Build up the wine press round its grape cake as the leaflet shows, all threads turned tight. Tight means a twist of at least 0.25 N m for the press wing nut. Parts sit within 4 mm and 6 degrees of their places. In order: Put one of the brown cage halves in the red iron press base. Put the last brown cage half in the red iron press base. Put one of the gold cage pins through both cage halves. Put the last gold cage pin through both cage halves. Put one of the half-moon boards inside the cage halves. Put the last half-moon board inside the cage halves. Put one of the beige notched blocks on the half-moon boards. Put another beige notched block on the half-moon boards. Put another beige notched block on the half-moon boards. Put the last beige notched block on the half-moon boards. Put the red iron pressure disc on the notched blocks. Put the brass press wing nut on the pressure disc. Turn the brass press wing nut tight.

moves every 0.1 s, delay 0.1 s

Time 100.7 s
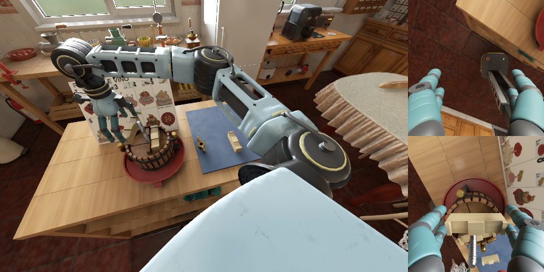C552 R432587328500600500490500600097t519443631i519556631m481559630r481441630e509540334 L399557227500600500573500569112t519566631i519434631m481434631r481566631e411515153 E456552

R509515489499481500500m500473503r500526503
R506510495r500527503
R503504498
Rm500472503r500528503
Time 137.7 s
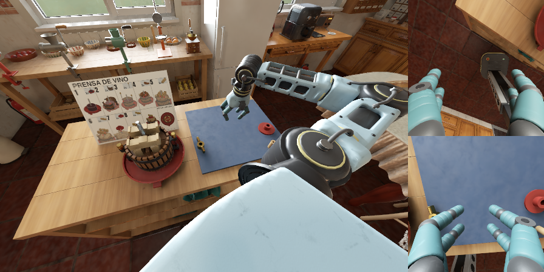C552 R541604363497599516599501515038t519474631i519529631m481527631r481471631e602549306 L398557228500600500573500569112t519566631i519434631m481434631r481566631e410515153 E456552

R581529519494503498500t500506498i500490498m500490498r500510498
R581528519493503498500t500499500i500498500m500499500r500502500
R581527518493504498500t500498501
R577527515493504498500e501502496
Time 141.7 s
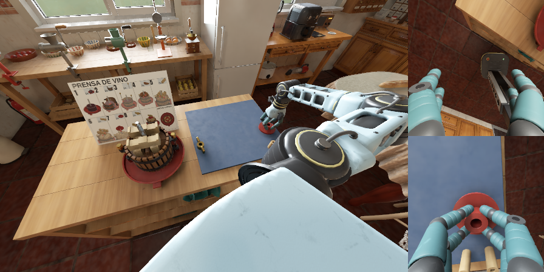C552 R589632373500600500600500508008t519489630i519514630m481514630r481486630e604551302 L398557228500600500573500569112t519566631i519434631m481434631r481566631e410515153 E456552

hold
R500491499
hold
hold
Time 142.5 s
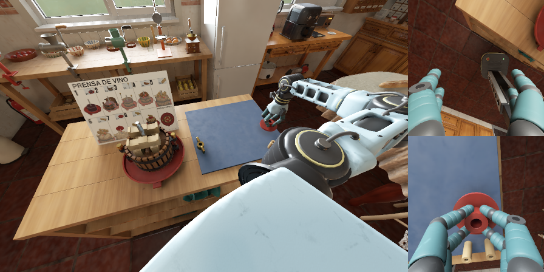C552 R588625373500600500600500509008t520490629i519514630m481514630r481486630e604550300 L398557228500600500573500569112t519566631i519434631m481434631r481566631e410515153 E456552

R459466486e502499495
R443463482e500501500
R432462479500499500500
R426463477
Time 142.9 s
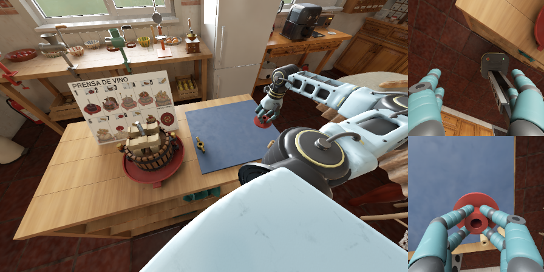C552 R571613368500600500600500509008t520490629i519514630m481514630r481486630e605550300 L398557228500600500573500569112t519566631i519434631m481434631r481566631e410515153 E456552

R424465476
R423467475499499500500e486499529
R423468475499498501500e481500535
R423468474e475500540
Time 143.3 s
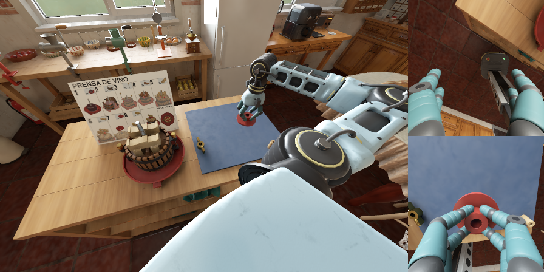C552 R545602361501600500599499510008t520490629i519514630m481514630r481486630e601548308 L398556228500600500573500569112t519566631i519434631m481434631r481566631e410514153 E456552

R423468474500498501500t498518491i501469481m501470482r501532481
R423468473500497500500
R423469473500497500500
R423468473499497500500i501469481m501469482r501531481
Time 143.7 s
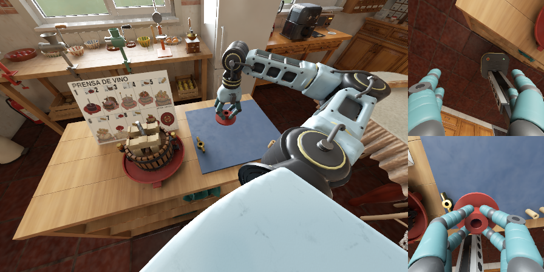C552 R519592352501600501599499513008t519490630i519514630m481514630r481486630e589547324 L398556228500600500573500569112t519566631i519434631m481434631r481566631e411515153 E456552

R422468472499497501500i501469481m501469482r501531481
R423467472499496501500i501469481m501469482r501531481e431485539
R423467472500496501500i501469481m501469482r501531481e426482532
R424466472500496501500i501469481m501469482r501531481e424479524
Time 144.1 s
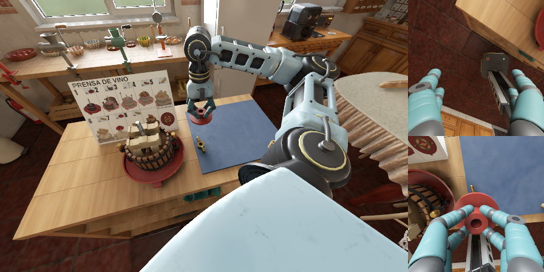C552 R493582344501600500599499517008t519490630i519513630m481514630r481486630e567543338 L399557227500600500573500569112t519566631i519434631m481434631r481566631e411515153 E456552

R424466472500497500500i501469481m501469482r501531481e421479516
R424466473500497500500i501469481m501469482r501531481e420477507
R424468474500497501500i501469481m501469482r501531481
R428476474500496501500i501469481m501469482r501531481
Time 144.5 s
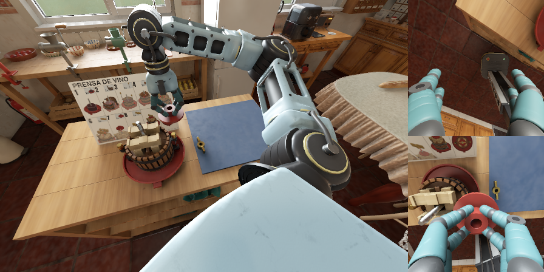C552 R467570336502600500598498521008t519490630i519513630m481514630r481486630e540535342 L399557227500600500573500569112t519566631i519434631m481434631r481566631e411515153 E456552

R435486474500496501500i501469481m502469482r501531481
R451499479500496501500i502469481m502469482r502531481
R468507485500497501500i502469481m502469482r502531481
R485507492i502469481m502469482r502531481
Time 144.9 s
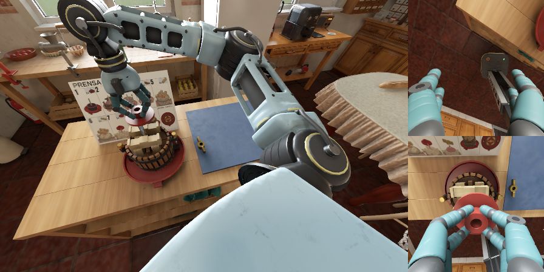C552 R449569329502600499597498525008t519490630i519513630m481514630r481486630e522533338 L399557227500600500573500569112t519566631i519434631m481434631r481566631e412515153 E456552

Rt498518491i502469481m502469482r502531481
R500500499i502469481m502469482r502531481
Ri502469481m502469482r502531481
Ri502469481m502469482r502531481
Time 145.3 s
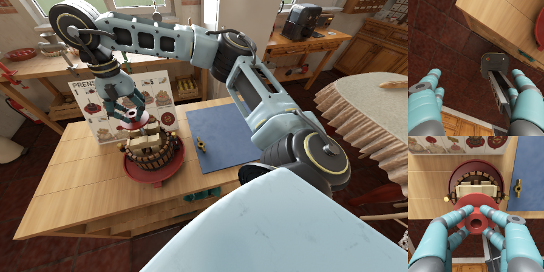C552 R447570328502600499597499526008t519489630i519513630m481514630r481486630e520533338 L399557227500600500573500569112t519566631i519434631m481434631r481566631e411515153 E456552

Ri502469481m502469482r502531481
Ri502469481m502469482r502532481
Ri502469481m502469482r502532481
R504498500i502469481m502469482r502532481
Ri502469481m502469482r502532481
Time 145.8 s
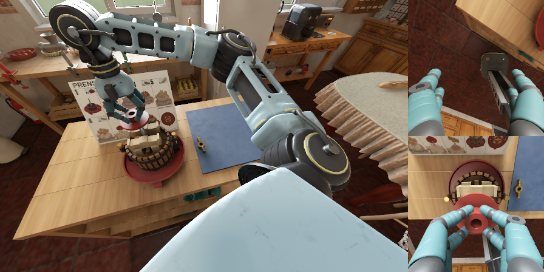C552 R447570328501600499597499526008t519489630i519513630m481514630r481486630e520533338 L399557227500600500573500569112t519566631i519434631m481434631r481566631e411515153 E456552

Ri502469481m502469482r502532481
Ri502469481m502469482r502532481
R502498499i502469481m502469482r502532481
Ri502469481m502469482r502532481
Ri502469481m502469482r502532481
R502500499i502469481m502469482r502532481
R502502499501500501500i502469481m502469482r502532481
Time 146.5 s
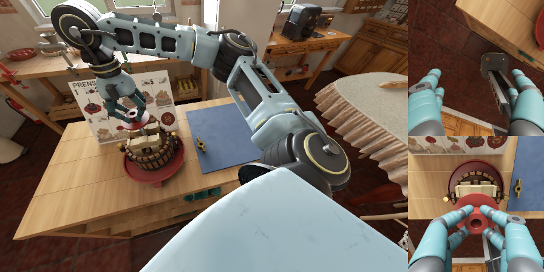C552 R447570328501600499597499526008t519489630i519513630m481514630r481486630e521533338 L399557227500600500573500569112t519566631i519434631m481434631r481566631e411515153 E456552

R502505499t498517492i502469481m502469482r502532481
R502505500i502469481m502469482r502532481
R502505500i502469481m502469482r502532481
R502505500i502469481m502469482r502532481
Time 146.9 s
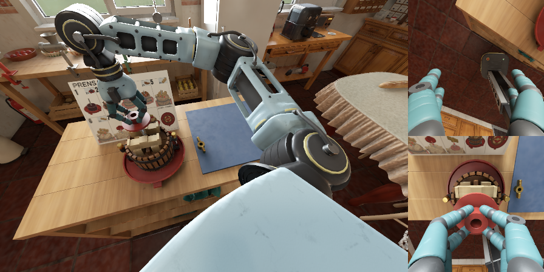C552 R447572328501600500597499526008t519489630i519513630m481514630r481486630e521534339 L399557227500600500573500569112t519566631i519434631m481434631r481566631e411515153 E456552

R502504499i502469481m502469482r502532481
Ri502469481m502469482r502532481
Ri502469481m502469482r502532481
Ri502469481m502469482r502532481
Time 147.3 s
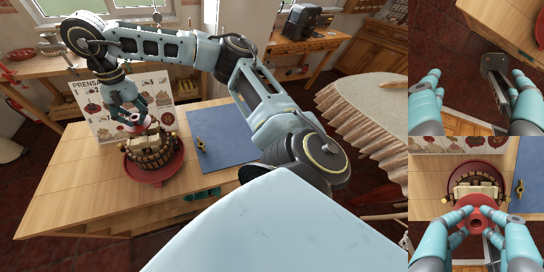C552 R448574328501600500597499526008t519489630i519513630m481514630r481486630e522535339 L399557227500600500573500569112t519566631i519434631m481434631r481566631e411515153 E456552

Ri502469481m502469482r502532481
Ri502469481m502469482r502532481
R502499500i502469481m502469482r502532481
R502504500i502469481m502469482r502532481
R502511500i502469481m502469482r502532481
R501517500i502469481m502469482r502532481
R501521500i502469481m502469482r502532481
